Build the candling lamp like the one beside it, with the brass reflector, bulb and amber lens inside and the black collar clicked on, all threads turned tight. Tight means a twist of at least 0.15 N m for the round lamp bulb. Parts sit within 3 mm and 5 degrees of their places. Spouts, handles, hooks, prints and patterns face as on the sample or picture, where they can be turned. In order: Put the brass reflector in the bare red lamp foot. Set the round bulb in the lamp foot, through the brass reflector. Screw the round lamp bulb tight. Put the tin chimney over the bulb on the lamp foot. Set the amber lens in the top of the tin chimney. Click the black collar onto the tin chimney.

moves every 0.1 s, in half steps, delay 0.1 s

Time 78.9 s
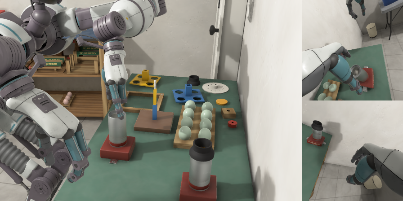C526 R457608389500600500586500450055t521520653i530596655m506596655e323584407 L473620483500600500466500594085t521514652i522370653m508446593e503564617

L518456516500498500500t501487501i500509502
L536444532i500510501e494472543
L559446551500498500500t500496500i500510500
L573458565500496500500i500510499
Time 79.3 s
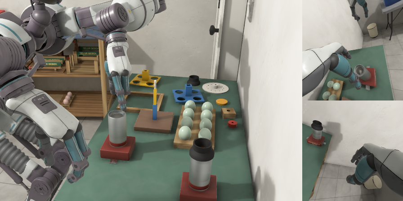C526 R457608389500600500586500450055t521520653i530596655m506596655e323584407 L477612486500600500465500594065t522499655i522381655m508446593e502561621

L584476574500494502500t500500498i500510500
L589486575500494502500t500496499i500510496e495514581
L589496575502494500500t500492500i501510491e492514580
L587498575502494500500t500491499i500505494e490514576
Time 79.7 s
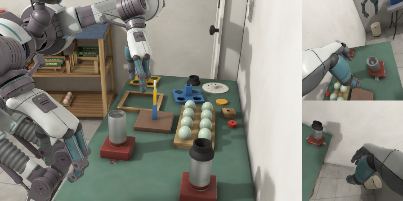C526 R457608389500600500586500450055t521520653i530596655m506596655e323584407 L493606500500600499462500593055t522496653i522395654m508446593e502562638

L587502575502494500500t500490493i500503493e490522576
L589506577500494500500t501491492i499501499e487520570
L589510577500494500500t500497501i501505497m500500498
L589512575500494500500t500504503i500501498m500499500
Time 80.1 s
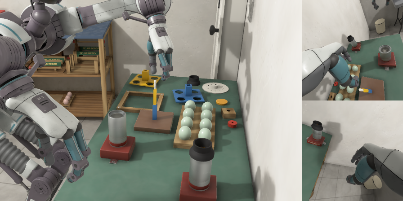C526 R457607389500600500586500450055t521520653i530596655m506596655e323584407 L511606516500600500459500591039t522483648i522402645m508446593e499566654

L586514573502494500500t500499494
L587516575502494498500t500495495i500501501m501500500e484520550
L585518576502494498500t500489495i501507500m500500496e484518548
L585520576500492500500t500499498i500500499m500501500e485520542
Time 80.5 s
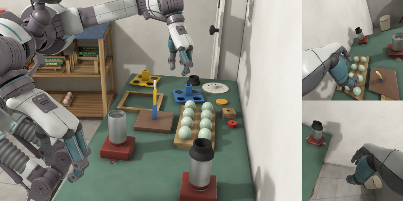C526 R457608389500600500586500450055t521520653i530596655m506596655e323584407 L527609529499600500455500590038t523483646i523404643m508445593e497571666

L584522574500492500500t501503497i500497499e487522538
L586526573500494500500t500505498e487522536
L584534574502494500500
L584534572500494498500t500500499i500499500
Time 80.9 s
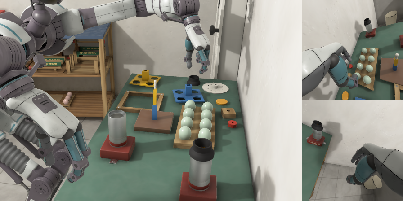C526 R457608389500600500586500450055t521520653i530596655m506596655e323585407 L547614547499600500451500587036t523481642i523404643m509446592e494576674

L582542570500494498500m500499500
L580548570500494500500e492524519
L577554564502494500500e496526513
L573562563502494498500e497532510
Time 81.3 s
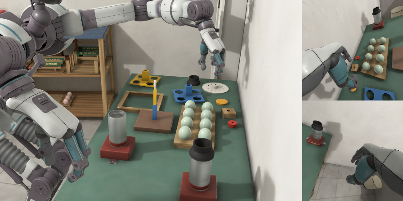C526 R457607389500600500586500450055t521520653i530596655m506596655e323584407 L564622561499600499447500585036t523481641i523403643m509446593e492582679

L564578556502494498500e497538508
L557586549500494498500e499538506
L543592535e500540502
L527594525500498500500e502542500
